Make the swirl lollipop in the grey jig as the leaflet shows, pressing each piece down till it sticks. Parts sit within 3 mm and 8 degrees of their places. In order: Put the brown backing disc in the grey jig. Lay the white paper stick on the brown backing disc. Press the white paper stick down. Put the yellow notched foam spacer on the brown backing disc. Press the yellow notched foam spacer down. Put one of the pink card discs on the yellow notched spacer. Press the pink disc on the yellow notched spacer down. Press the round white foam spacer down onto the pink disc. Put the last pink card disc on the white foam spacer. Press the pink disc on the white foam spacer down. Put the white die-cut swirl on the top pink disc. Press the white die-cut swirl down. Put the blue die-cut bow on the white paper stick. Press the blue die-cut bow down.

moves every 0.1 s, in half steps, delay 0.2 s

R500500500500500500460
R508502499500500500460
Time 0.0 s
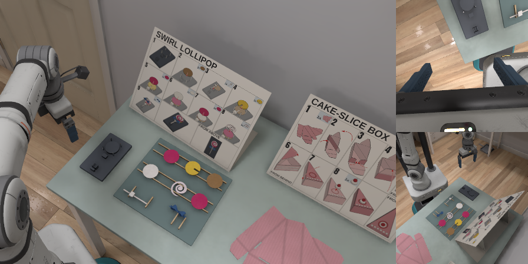C557 R428710383500600500565500424110e437630294

R524506498500498500460
R549516494500496500460
R577524490500494500464
R597530488500492500500
R605532486500492500500
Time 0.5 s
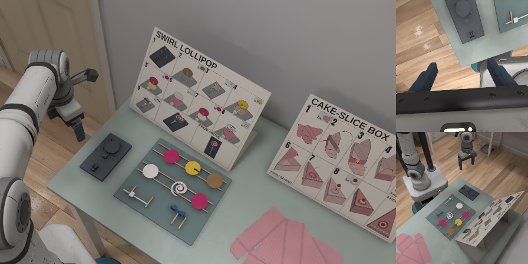C557 R441714382499600500568500427075e438630293

R607534488501490498500
R608536486500490497500
R608534486500492497500
R610534487498492499500
R610534487500490500500
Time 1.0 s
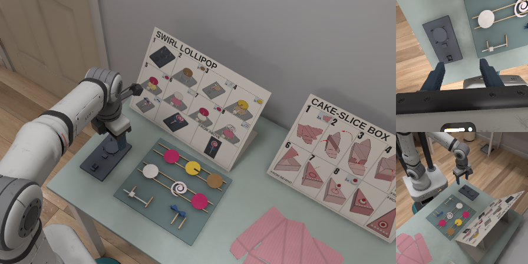C557 R470723379499600500574500433062e442630296

R610536487501490498500
R608536486500492497500
R608534486500492497500
R610534487500490497500
R610534487500490497500
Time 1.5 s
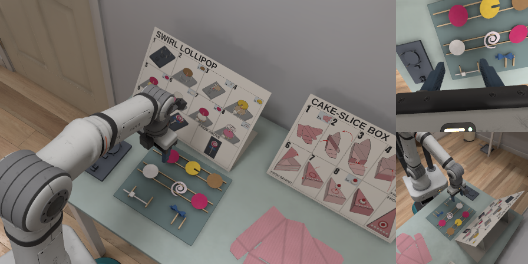C557 R499733375499600500579501439062e451632305

R607536488500492500500
R606536489500492500500
R596534489500492497500
R580532490500492497500
R566536492501494498500
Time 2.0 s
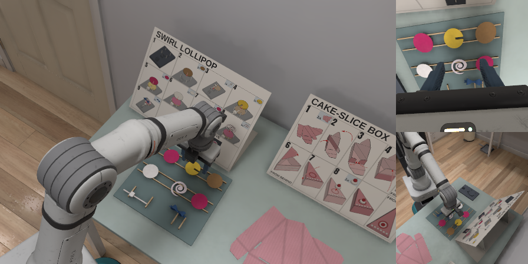C557 R524741372499600500583501445062e467638314

R558546493500496500500
R542546497
R523540500500498497500
R508526499
hold
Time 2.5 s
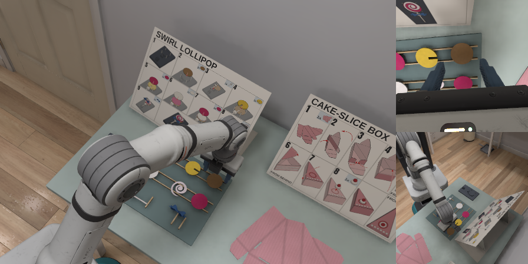C557 R537753371500600500586500448062e478644319

hold
hold
hold
R500502500
R497512500
R494522501
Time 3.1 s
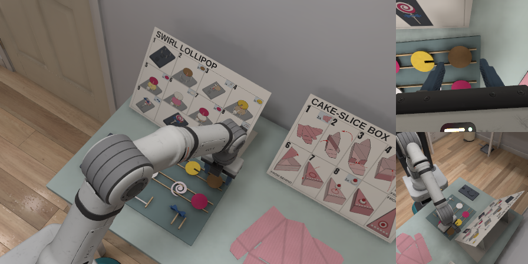C557 R537754371500600500586500448062e478645320

R494526501
R496526502
R498524503
R499520502
R500512500
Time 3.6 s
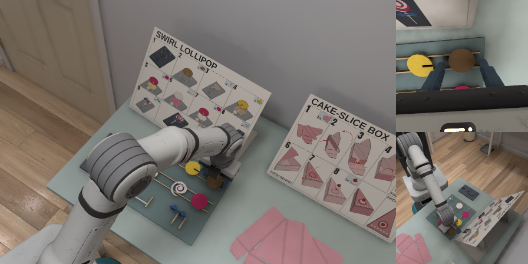C557 R536760371500600500586500448062e480646322

R498508499
R498506499
hold
hold
R500500500500500500487
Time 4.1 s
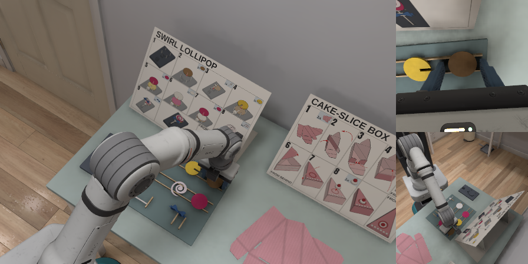C557 R536762371500600500586500448062e481647322

hold
hold
hold
R500498500500500500497
hold
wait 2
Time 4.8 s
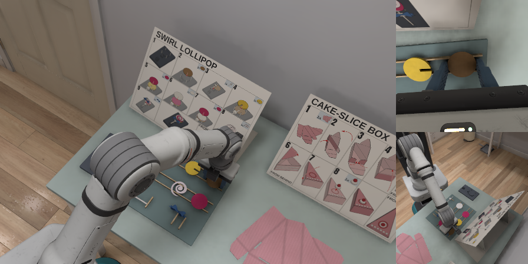C557 R536762371500600500586500448050e481647323

R500488500
R498472499
R488452503
R471440508
R448450516
R428470523
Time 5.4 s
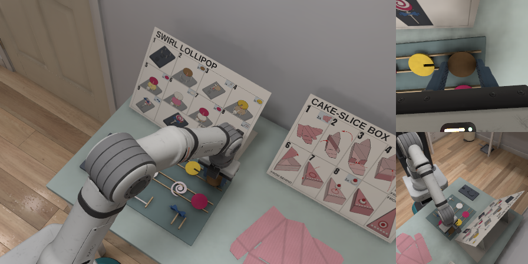C557 R533753372500600500585500448050e476643320

R411486528
R403494530
R400498530
R400500530
R400500530
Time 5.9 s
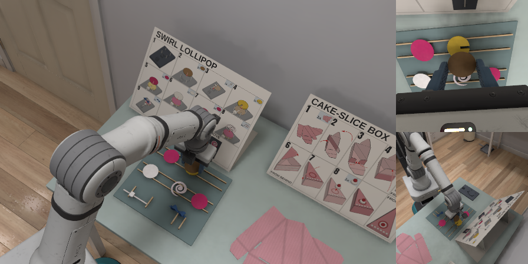C557 R512749378501600500585499448050e463638318

R400500530
R400498533
R400500533
R400500530
R401500528
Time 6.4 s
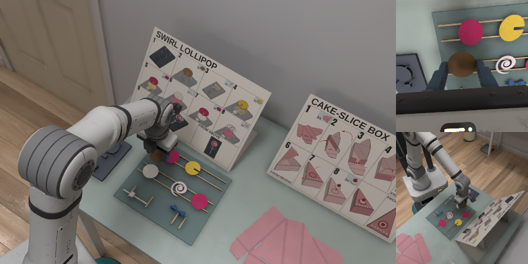C557 R483749388501600500586499448050e453636319

R410500527
R421504526
R430510523
R438516519
R458520513
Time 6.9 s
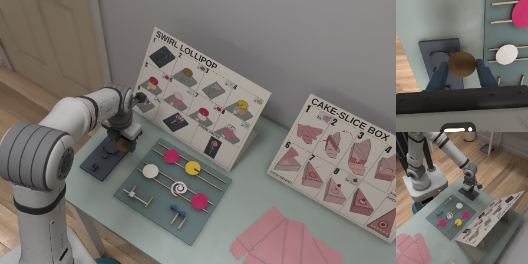C557 R460750394501600500586499448050e445637321

R477522508
R490516503
hold
R500498500502500501500
hold
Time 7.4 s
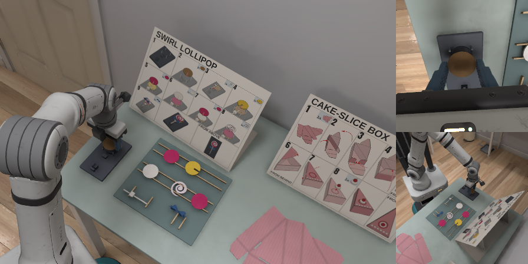C557 R453754396500600500586499448050e444638325

R502500501
R502506501
R502510501
R502514501
R500518500
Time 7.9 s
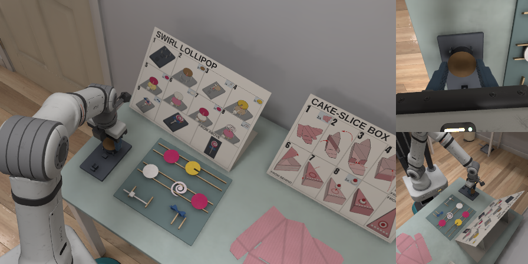C557 R454755397500600500586500448050e444638325

R500520500
R500518500
R500514500
R500508500
R500504500
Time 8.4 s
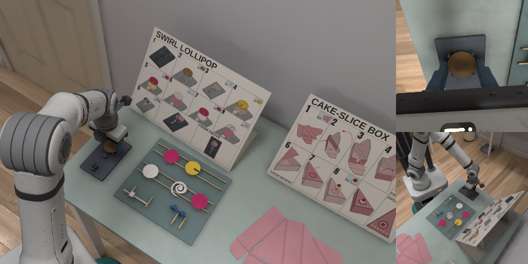C557 R454760397500600500586500448050e444639328

R500502500500500500508
hold
hold
hold
hold
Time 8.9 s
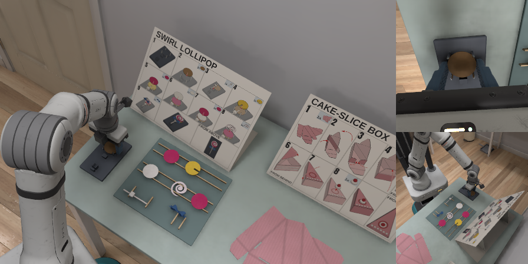C557 R454761397500600500586500448056e444640329

hold
R500486500
R501470496500498500500
R508456483500484500500
R516450469500466500467
R522460457500450500500
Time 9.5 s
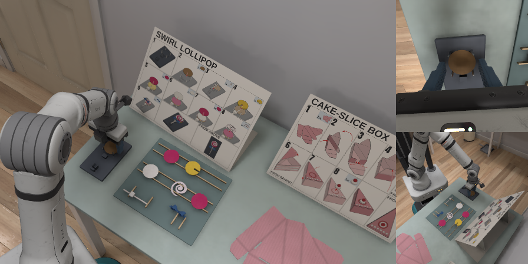C557 R454755395500600500588500452058e444638324

R524478451500442500500
R525490446500440500500
R526494445498438499500
R526498445498436499500
R528500446500436500500
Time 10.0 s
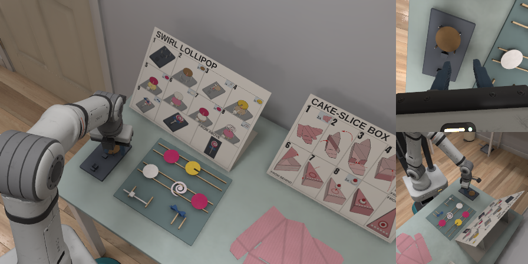C557 R460749384499600501600501497030e445633311

R528500446500438500500
R526500445498438499500
R525502446498440499500
R527506448500440500500
R527514448501440498500
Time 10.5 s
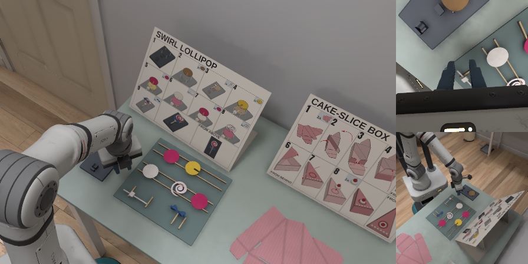C557 R468750368499600500582500557025e444631301

R524522451500442497500
R516526465498458499500
R509528482498478499500
R505518494500492500500
hold
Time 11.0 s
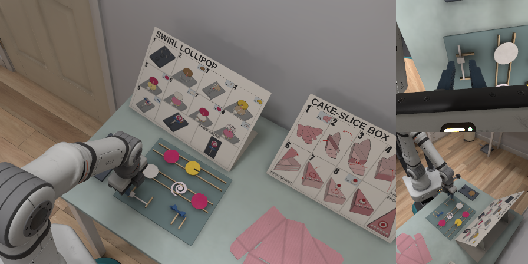C557 R473755357500600500552500586025e445631298

hold
hold
R499510502
R499518502
R500522500
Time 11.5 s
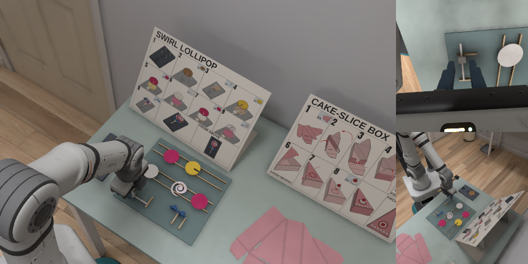C557 R474757357500600501551500586025e446631300

R500518500
R500514500
R500510500
hold
R498502499
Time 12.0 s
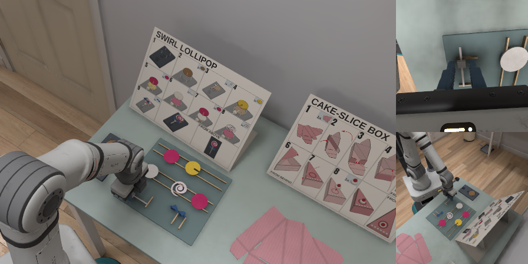C557 R474761357500600500551500586025e448632303

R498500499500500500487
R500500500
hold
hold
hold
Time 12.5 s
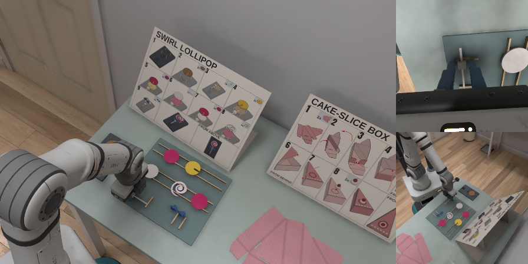C557 R473761357500600500551500586015e448632304

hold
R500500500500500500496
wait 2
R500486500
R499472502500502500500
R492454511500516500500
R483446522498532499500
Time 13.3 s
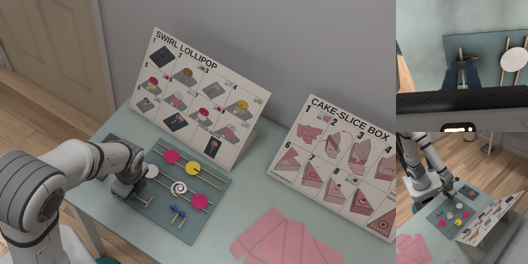C557 R473757357500600500553500585014e446631301

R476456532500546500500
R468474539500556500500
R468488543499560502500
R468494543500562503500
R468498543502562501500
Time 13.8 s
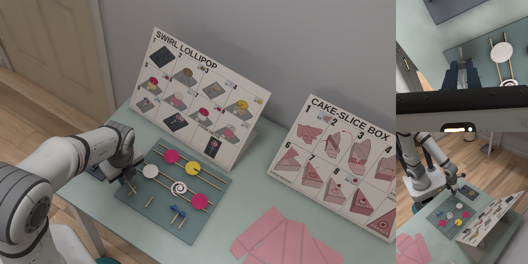C557 R467749366500600499583500556014e443631299

R466498542500562500500
R465500544500562500500
R468500543502562501500
R469502542502560501500
R470504540502558501500
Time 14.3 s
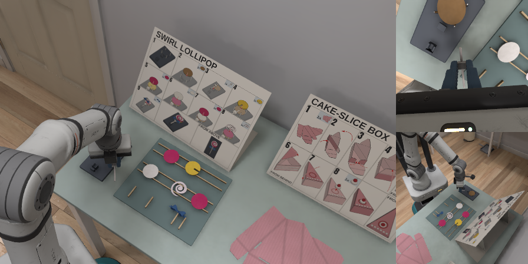C557 R457749379500600500600500496014e443632307

R467508540500558500500
R467512540500558500500
R476518532502546501500
R486520519502528501500
R494512508502512501500
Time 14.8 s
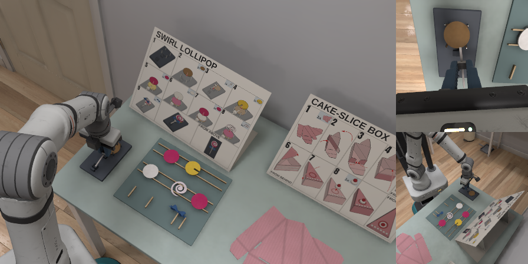C557 R450752388500600500588500453014e442634316

R499504502500504500500
hold
R500500500
hold
R500506500
R500512500
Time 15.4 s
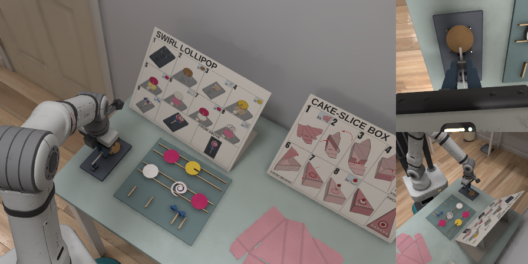C557 R449753389500600500585500448014e442635318

R500516500
R498516499
R498516499
R500518500
R500514500
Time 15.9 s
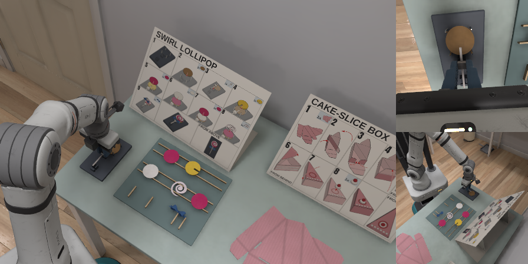C557 R449757389500600500585500448014e442636321

R501508498
R500504500
R500502500500500500514
R500502500500500500508
hold
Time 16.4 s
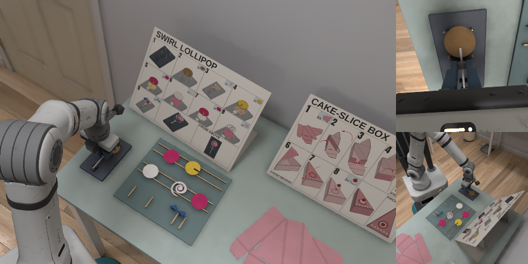C557 R449760389500600500585500448014e442637322

hold
hold
hold
R500490500
R500482500
R500484500
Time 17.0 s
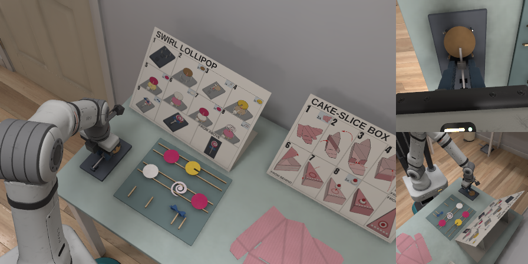C557 R449759389500600500585500448022e442637322

hold
hold
R500500500500500500485
hold
hold
hold
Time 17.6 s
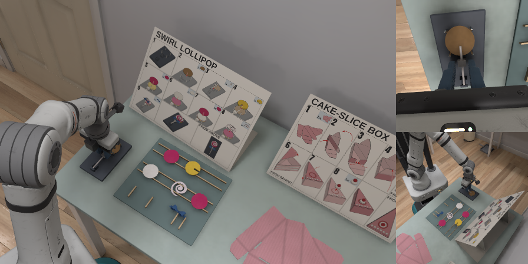C557 R449757389500600500585500448022e442636321

hold
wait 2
R500502500
R500506500
R500508500
R500508500
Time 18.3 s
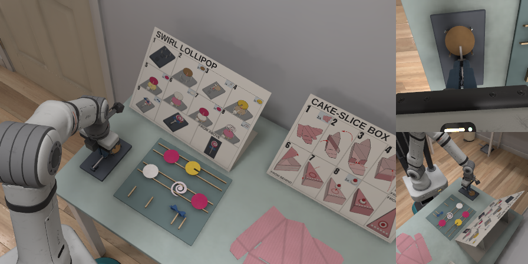C557 R449758389500600500585500448004e442636321

R500510500
R498512499
hold
hold
hold
hold
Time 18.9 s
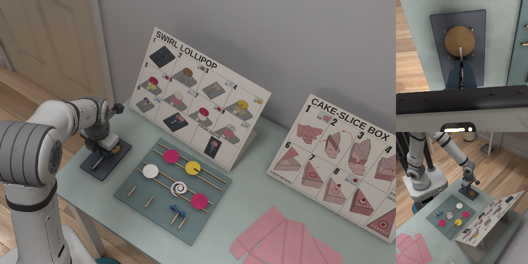C557 R449758389500600500585500448004e442636321

hold
R500498500
R504480498499498502500
R528460496500482500500
R555452494500464500540
R579466492500450500540
R593484490500442500540
R601494488500436500540
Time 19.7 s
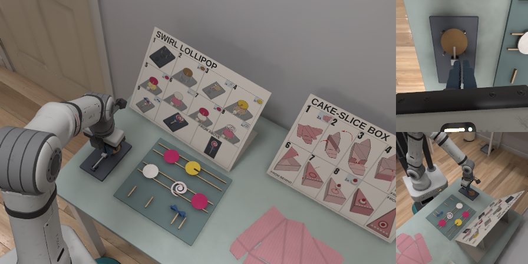C557 R459750388499600500595501469009e445635316

R604498488500434497540
R606500489500434497532
R606500489500432497500
R606502489500432500500
R604502488500434500500
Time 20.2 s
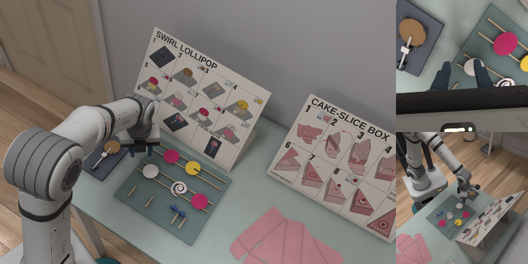C557 R484749385499600500597501523049e454636317

R598502489500438497500
R590506490500442497500
R579514492500448497500
R568524493501456498500
R545528496501470498500
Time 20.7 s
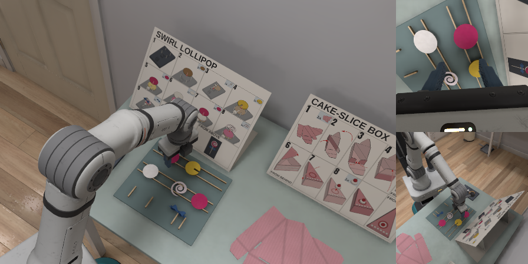C557 R512751382499600500566500575059e466640321

R524528498498484499500
R508518499
hold
hold
hold
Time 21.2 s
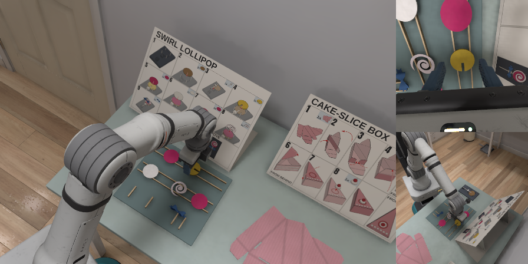C557 R519756381500600499554501584059e471643324

R502510501
R503518500
R503520500
R502518501
R500514500
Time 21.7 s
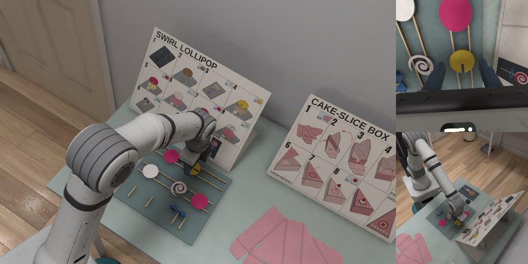C557 R519759381500600499554501584059e472644325

R500510500
R500504500
R500502500
R500500500503500500487
R500500500
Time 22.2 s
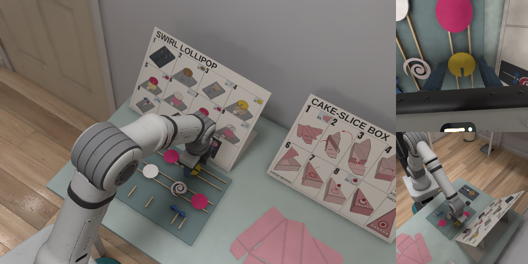C557 R519762382500600499554501584059e473645326

R500500500500500500500
hold
hold
hold
hold
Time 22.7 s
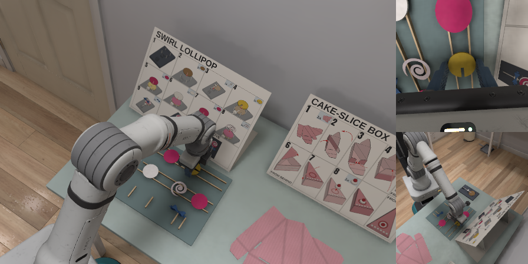C557 R519762382500600500554500584048e473645326

hold
R498484499
R496468499500502500500
R479450504500514500500
R460444510500528500500
R435454516500544500500
R417474520500556500500
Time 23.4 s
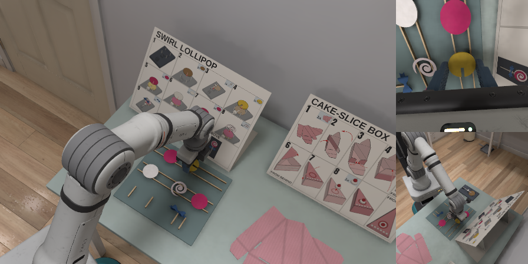C557 R513751383500600500566499575048e468641322

R406490522499562502500
R404498521499564502500
R404500521502566501500
R403500522502568501500
R402498524502568501500
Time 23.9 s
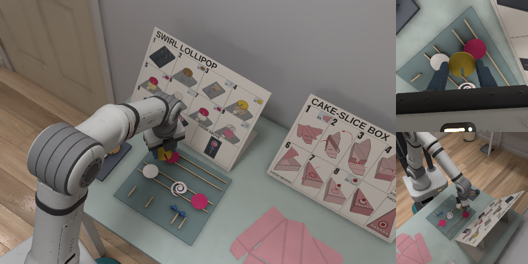C557 R488749389500600500597499526048e456637320

R403500522499566502500
R409502522499562502500
R414502521502560501500
R421506518502554501500
R431512516500548503500
